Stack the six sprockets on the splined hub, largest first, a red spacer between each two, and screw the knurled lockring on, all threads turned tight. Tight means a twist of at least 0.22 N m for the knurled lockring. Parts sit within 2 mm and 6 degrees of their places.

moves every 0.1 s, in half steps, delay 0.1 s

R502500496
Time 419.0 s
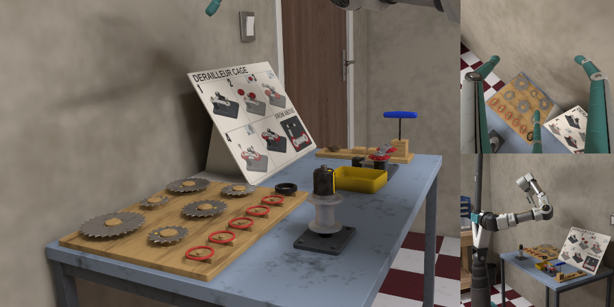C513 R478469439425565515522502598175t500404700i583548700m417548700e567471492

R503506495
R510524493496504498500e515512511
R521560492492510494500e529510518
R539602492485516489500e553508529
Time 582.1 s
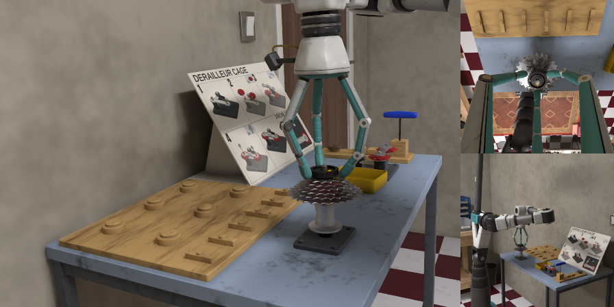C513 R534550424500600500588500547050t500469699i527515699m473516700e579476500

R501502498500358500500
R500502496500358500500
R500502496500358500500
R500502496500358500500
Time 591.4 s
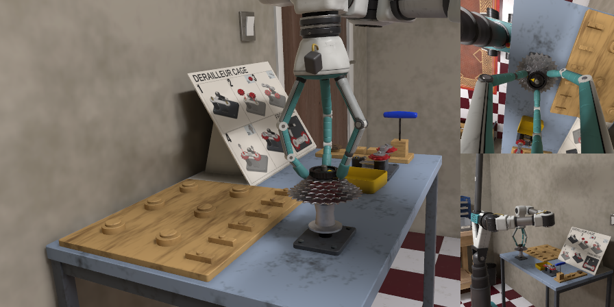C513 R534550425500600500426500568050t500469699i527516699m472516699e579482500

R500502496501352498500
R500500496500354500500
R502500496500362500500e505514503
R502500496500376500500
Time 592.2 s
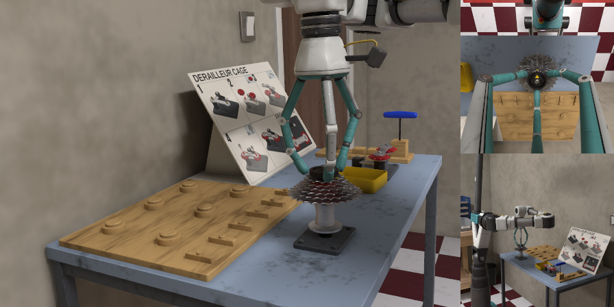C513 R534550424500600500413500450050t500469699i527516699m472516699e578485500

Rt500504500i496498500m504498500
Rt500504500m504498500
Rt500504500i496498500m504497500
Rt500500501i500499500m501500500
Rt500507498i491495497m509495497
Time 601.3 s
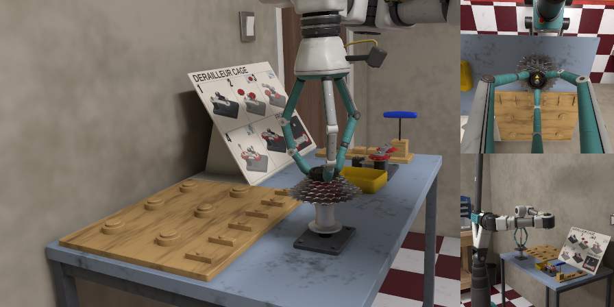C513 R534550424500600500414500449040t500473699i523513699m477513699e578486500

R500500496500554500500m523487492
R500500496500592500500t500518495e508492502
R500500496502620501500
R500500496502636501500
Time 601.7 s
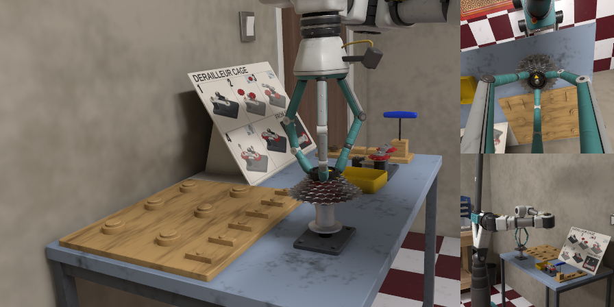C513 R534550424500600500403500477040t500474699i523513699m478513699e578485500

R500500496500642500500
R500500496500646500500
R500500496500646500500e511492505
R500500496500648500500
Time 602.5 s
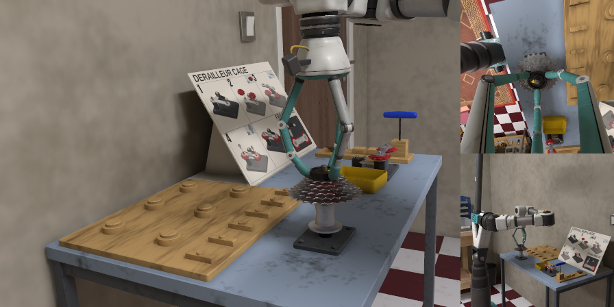C513 R534550424500600500467500594040t500474699i523513699m477514699e578481500

R500500496502648501500
R502500496502648501500
R502498496499648502500e513490501
R502498496499648502500
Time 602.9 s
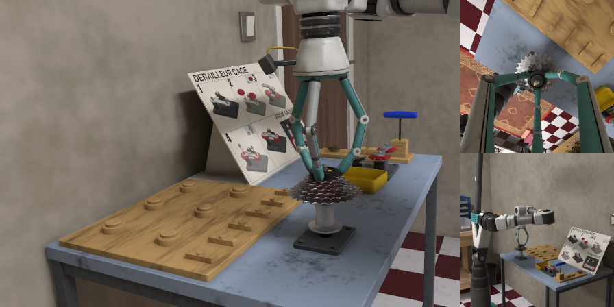C513 R534550424500600501545499589040t500474698i523513699m477514699e578479500

R500498496499646502500
R500500496500646500500
R500500496500648500500e508490502
R500498496500648500500
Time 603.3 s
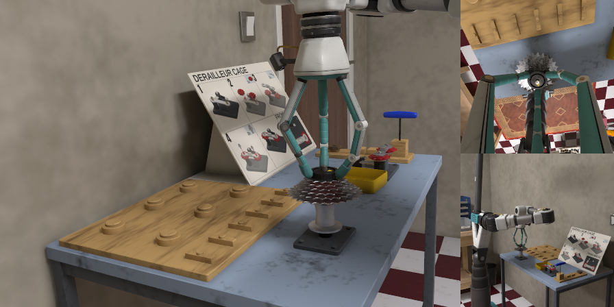C513 R534550424500600500598500521040t500474698i523513699m478514699e579477500

R502498496500648500500
R502498496500648500500e509486500
R502500496500648500500i474487491
R500498496502648501500
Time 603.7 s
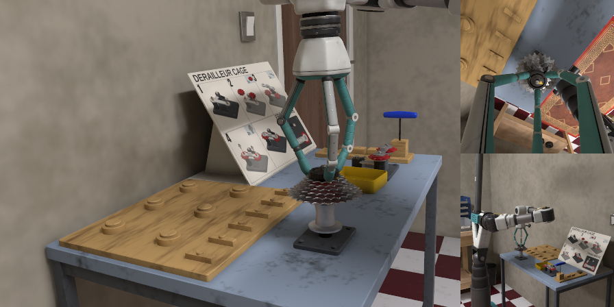C513 R534550424500600500583500444040t500474699i523513699m478514699e580474499

R500498496500648500500
R500498496500642500500e506486501
R500498496500634500500
R500498496500606500500
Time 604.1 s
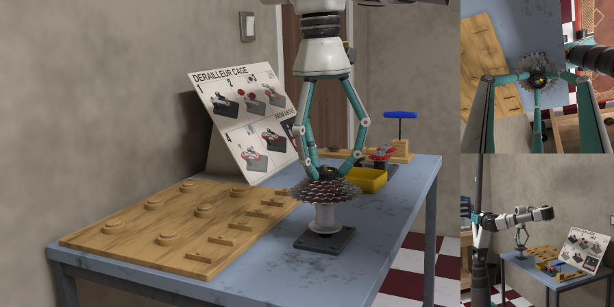C513 R534550424500600500519500402040t500474699i523514699m478514699e580471499

R500498496500568500500
hold
hold
hold
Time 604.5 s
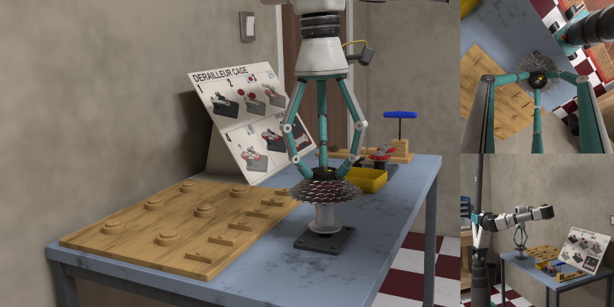C513 R534550424500600500481500402040t500474699i523514699m477513699e581469499

hold
Rt500513496i481490494m518490494
Rt500505499i493497498m506497498
Rt500499500i501500500m499500500
Rt500499500i501501500m499501500
Rt500498500i501501500m498501500
R502500496t500498500i501501500m498501500
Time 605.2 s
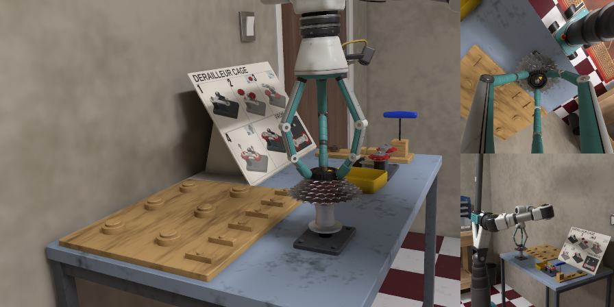C513 R534550424500600500480500402044t500471699i525514699m476514699e581469499

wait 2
R502502496502494501500i502501500m499500500
R502502496502464501500t500499500m498501500
R502502496500428500500
R502502496500394500500e504524506
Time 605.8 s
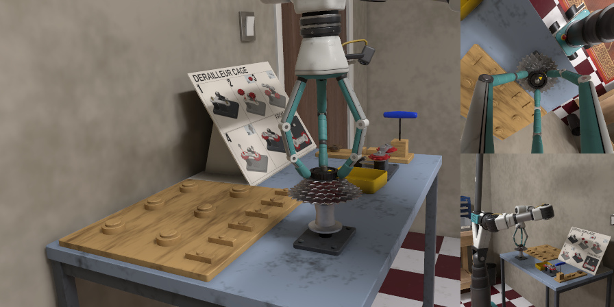C513 R534550424500600500485500401049t500469699i527516699m474515699e580469499

R502500496500372500500
R500500496500360500500
R500500496500356500500e504522506
R500502496500354500500
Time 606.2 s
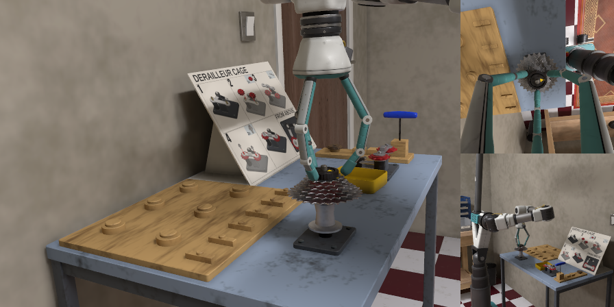C513 R534550424500600500545500411050t500469699i527516699m473516699e580472499

R501502498500354500500
R502502496502352501500
R502500496502352501500e504522506
R502500496502352501500
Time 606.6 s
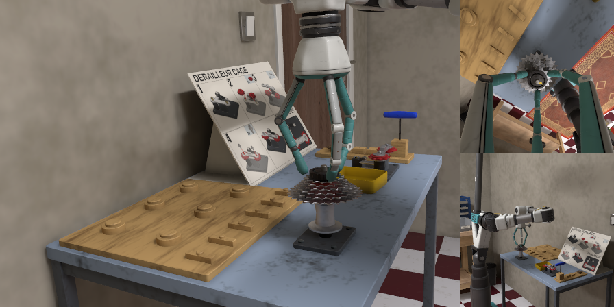C513 R534550424500600500592500460050t500469699i527516699m473516699e580475500

R500500496500354500500
R500502496500354500500e503522504
R502502496501354498500
R502500496500352500500
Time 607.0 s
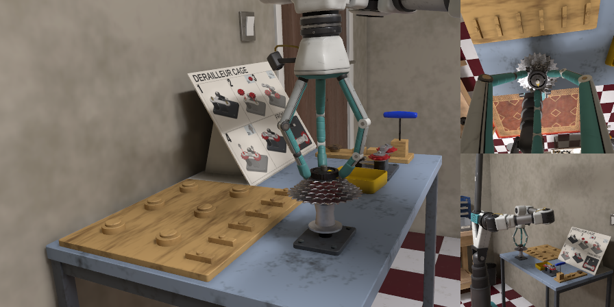C513 R534550424500600500592500538050t500469699i527516699m473516699e579477500

R502500496500352500500e506520505
R502502496500352500500
R501502498500352500500
R500500496500352500500
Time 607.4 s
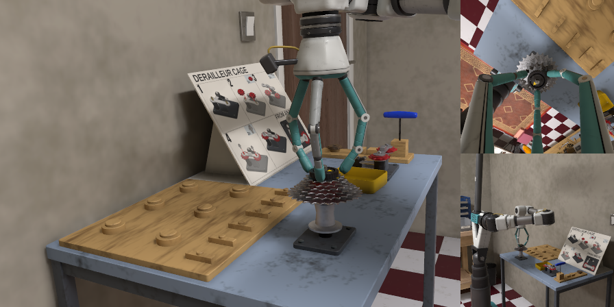C513 R534550424500600500537500593050t500469699i527516699m473516699e579479500

R500500496500354500500e505520504
R500500496500354500500
R500500496500354500500
R502502496500352500500e504518502
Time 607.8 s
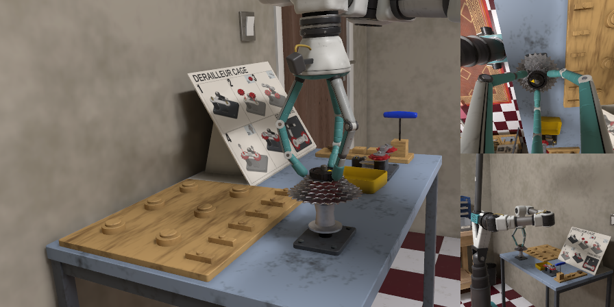C513 R534550424500600500450500587050t500469699i527516699m473516699e579482500

R502502496500352500500
R502502496500352500500
R502500496500354500500e505516503
R502500496502362501500
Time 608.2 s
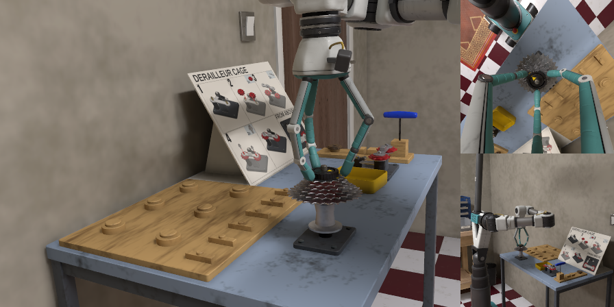C513 R534550424500600500403500525050t500469699i527516699m473516699e578484500

R500500496502376501500
R500502496500414500500
R500502496501452498500
hold
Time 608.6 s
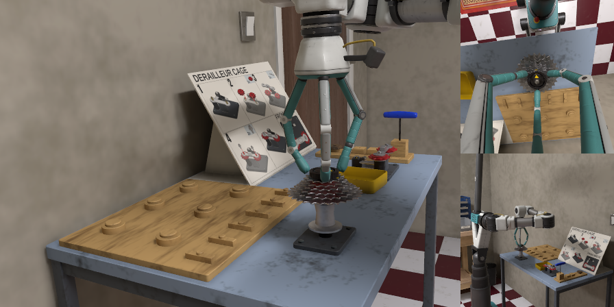C513 R534550424500600500409500457050t500469699i527516699m473516699e578485500

R502500496t500501500i498499500m501499500
R502500496500498500500t500504500i496497500m503498500
Rt500504501m503498501
Ri496498500m503498500
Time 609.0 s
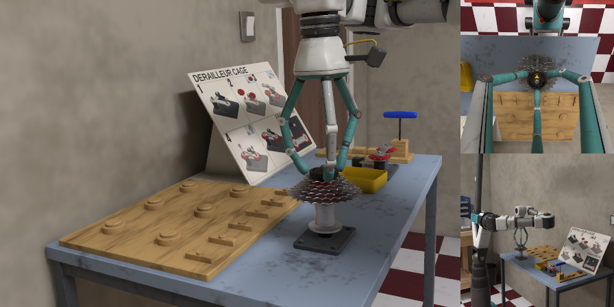C513 R534550424500600500413501450049t500469699i526516699m473516699e577486500

Rt500499500i500500501m504498500
Rt500501500i499500500m501500500
Rt500518495i479488493m520488494
Rt500535488i459476481m540477482
R500500496502506501500t500545480i446469469m554469469
R500500496502536501500t500542482i449470471m551470471
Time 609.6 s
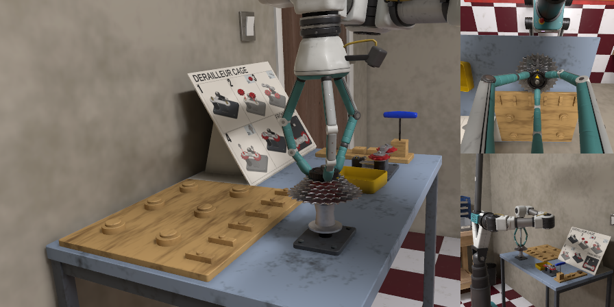C513 R534550424500600500413500450039t500475699i522513699m477514699e578486500

R500500496502574501500t500539484i451471473m549471473e507494503
R498500495500610500500i450472473m549470473
R500500496500634500500t500539484i449472473m549469473
R499500497500646500500
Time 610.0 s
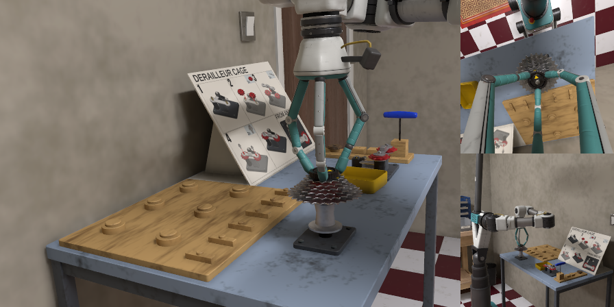C513 R534550424500600500401500486038t500475698i523512699m478514699e578484500

R499500497500650500500e510494502
R499500497500652500500
R499498497502652501500
R499500497502652501500i449473473e511488505
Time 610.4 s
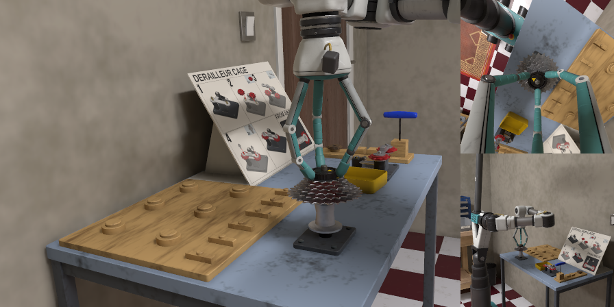C513 R534550424500600500422500562038t500475698i522513699m478514699e578483500

R499500497502652501500
R499500497500652500500
R501498498500652500500e512488503
R501498498500652500500
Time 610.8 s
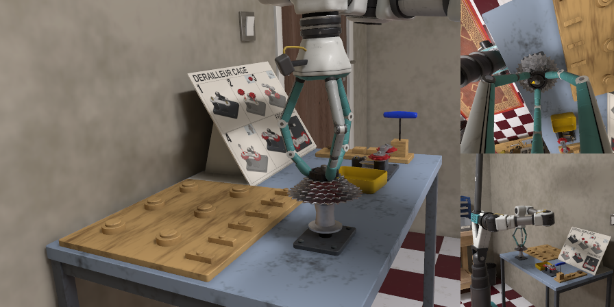C513 R534550424500600500492500600038t500476698i522513699m478514699e578481500

R501498498500652500500
R502498496500652500500
R502498496500652500500e510488502
R502498496502652501500
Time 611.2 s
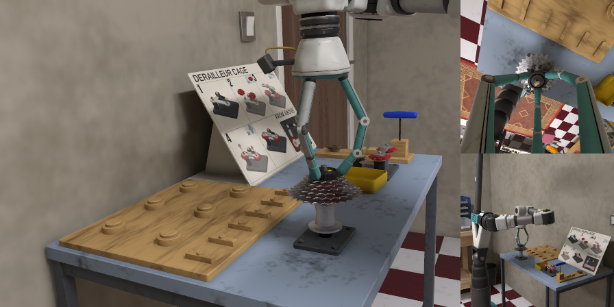C513 R534550424500600500568500573038t500476698i522513699m478514699e579478500

R502498496502650501500
R502498496502644501500
R502498496499628502500
R502498496499590502500
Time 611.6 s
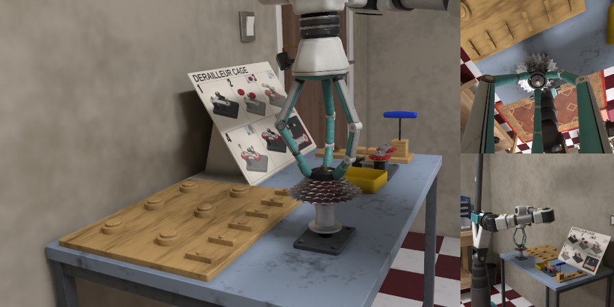C513 R534550425500600501600500502038t500476698i522513699m478514699e579476499

Ri449473472
R503498495500520500500
hold
hold
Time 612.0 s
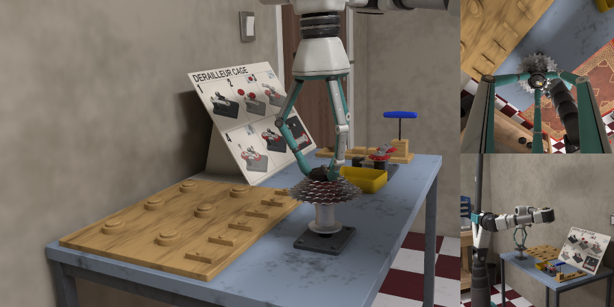C513 R534550425500600500596500472038t500476698i522514699m478514699e580475500

hold
R503498495500534500500i448473472m550469472e508494502
R503498495502562501500
R503498495502562501500
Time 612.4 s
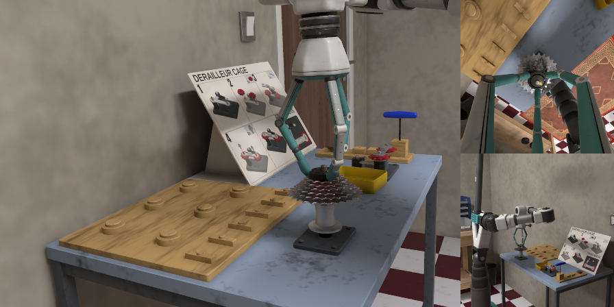C513 R534550425500600500594500465038t500475698i522514699m478514699e580475500

hold
R503498495500518500500
hold
hold
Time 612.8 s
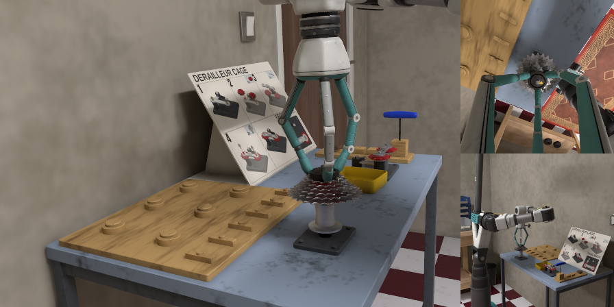C513 R534550425500600500583500445038t500475698i523513699m478515699e580473499

Rt500539485i447475472m549468472
R503498495500516500500
R503498495500544500500
R503498495500572500500
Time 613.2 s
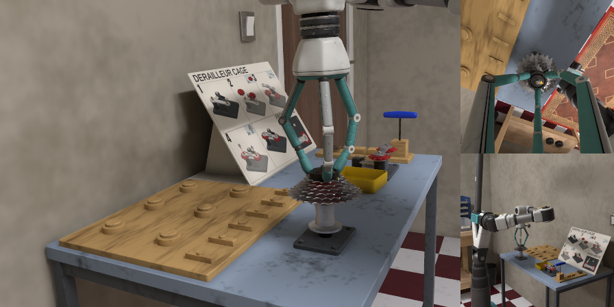C513 R534550425500600500581500441038t500475698i523513699m478515699e580473499

R503498495500590500500t500538485i447476472m548468472
R503498495502582501500
R501498494502556501500i447477473m547467473
hold
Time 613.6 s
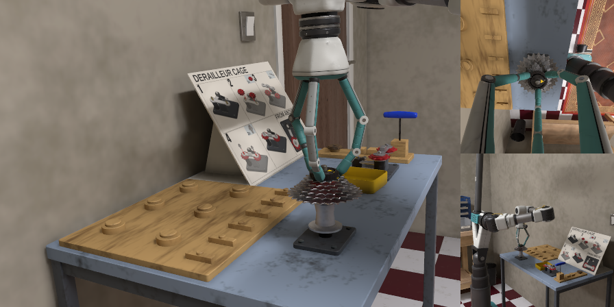C513 R534550425500600500550500413038t500475698i523512699m479515699e580472499

Ri446478472m547466472
hold
hold
hold
R503498495499534502500t500539485i445477472m547466472e512496503
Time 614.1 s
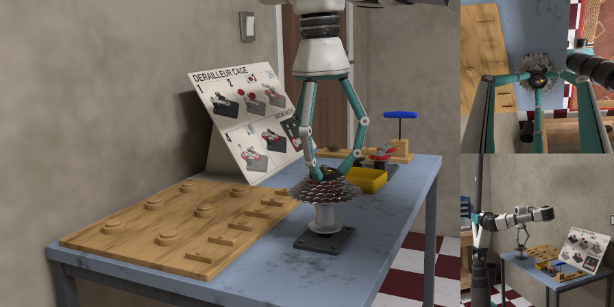C513 R534550425500600501543500410038t500475698i523513699m479515699e580472499

R503498495499560502500
R503498495500562500500
hold
hold
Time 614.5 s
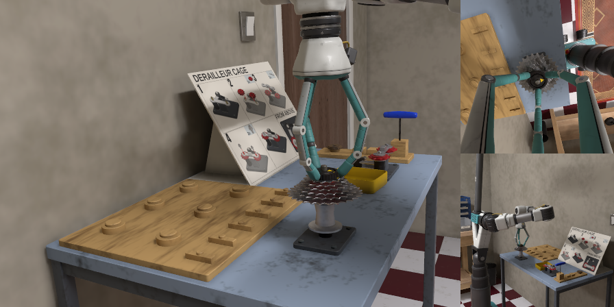C513 R534550425500600500527500404038t500475698i522513699m479515699e580470499

Ri445479472m546464472
hold
hold
Rt500520494i470488490m524480490
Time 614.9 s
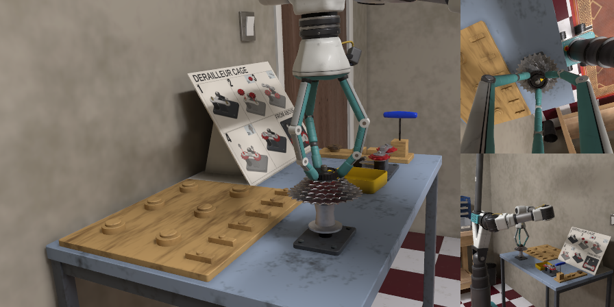C513 R534550425500600500516500401038t500475698i523513699m479515699e580470499

Rt500501500i500500501m500500501
Rt500499500i501500500m499500500
Rt500499500i501501500m499501500
Rt500499499i501502499m499501499
Rt500499500m498501500
Rt500496500i504503500m496501500
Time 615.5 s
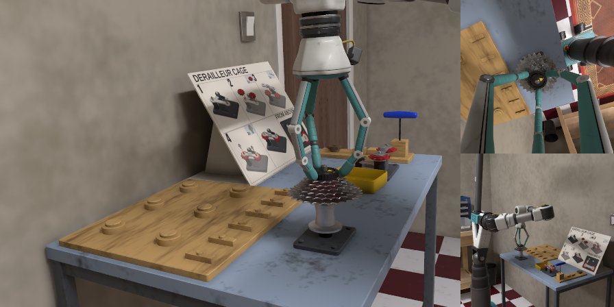C513 R534550424500600500515500401044t500472699i525514700m477517699e580470499

Rt500495501m495500500
hold
hold
hold
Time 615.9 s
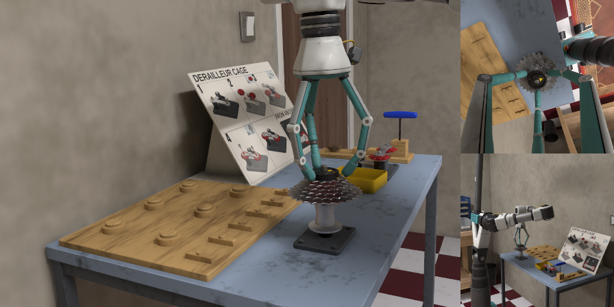C513 R534550424500600500515500401054t500466699i529516700m472517699e580470499

Rm499499501
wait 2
R499488497500492500500t500494500i505503500m495503500
R499472497500482500500t500489500i510506500m490506500
R496448498499470502500t500484500i514509500m486508500
R493430497501462503500t500483500i515509500m485509500
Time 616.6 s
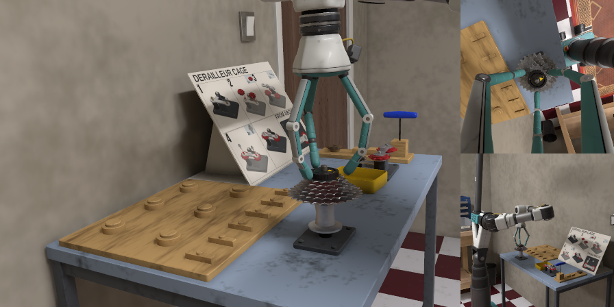C513 R534548424500600500518500402065t500461699i533519700m467519700e580469499

R486410498503460512500m489506500
R476396500507462523500
R466388502509466533500i502501500
R459388503512468536500e537454497
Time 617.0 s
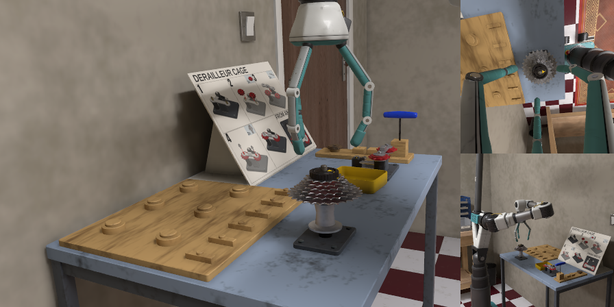C513 R531536425495600501538503407098t500444699i548528700m452528700e583465498

R454398505513470539500
R454412505515470538500
R459430503515470538500
R466446502518470537500
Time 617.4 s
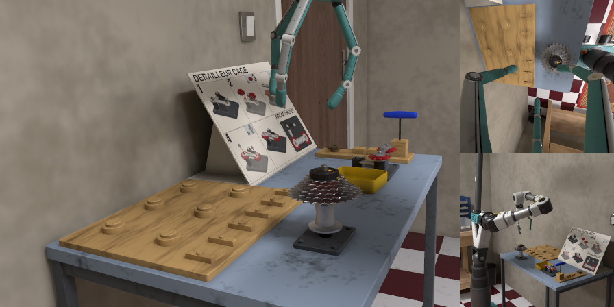C513 R523519426475597504551517416099t500444699i548528700m451528700e588457497

R476460500517474534500
R485474499514480531500
R493486497509488522500
hold
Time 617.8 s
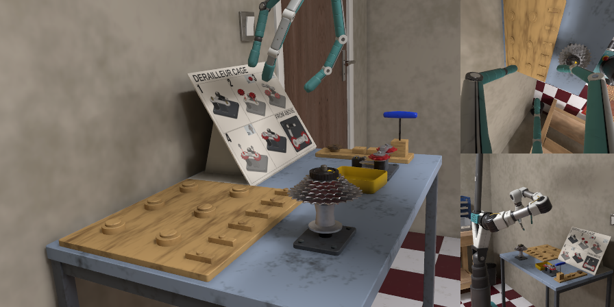C513 R517511427456589507558535426099t500444699i548528700m451528700e592455498

hold
hold
hold
hold
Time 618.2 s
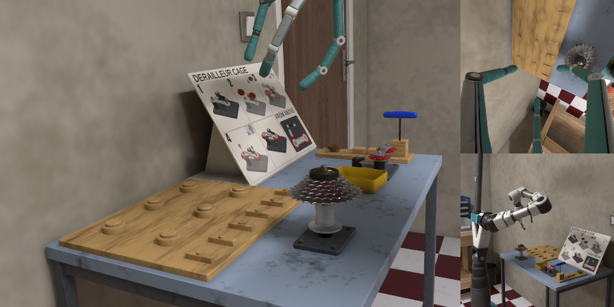C513 R516510427451587508558539429099t500444699i548528700m451528700e594455498

hold
hold
hold
hold
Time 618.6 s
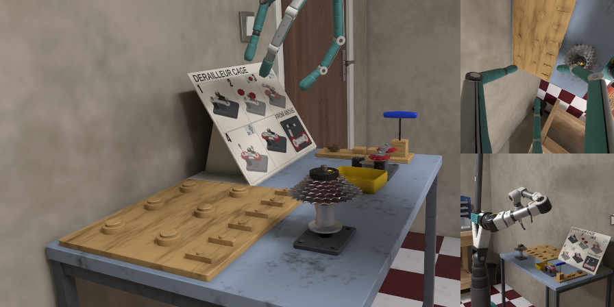C513 R516510427451587508558539428099t500444699i548528700m451528700e594455498

hold
hold
hold
hold
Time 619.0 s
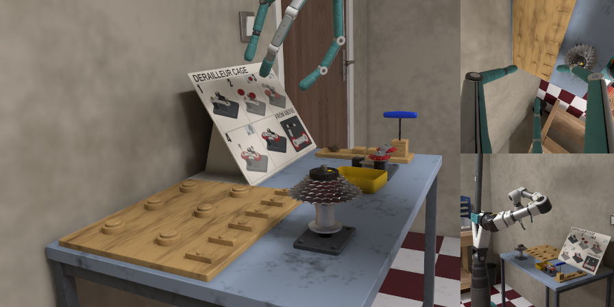C513 R516510427451587508558539428099t500444699i548528700m451528700e594455498

done
